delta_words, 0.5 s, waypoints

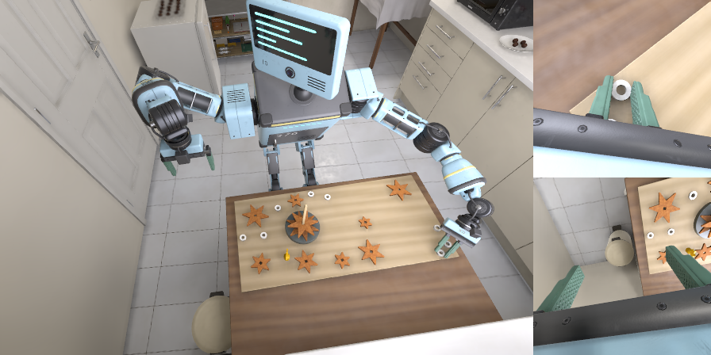R -259 617 475, 0 100 0, 99 0 14, 110. L 623 981 320, -47 72 -51, -74 0 67, 25. Base. Camera 1769, -4 82 57, 100 5 0

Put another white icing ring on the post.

R right 0 L left 5 up 10 away 2 tipaway 0 close 2 B500500500
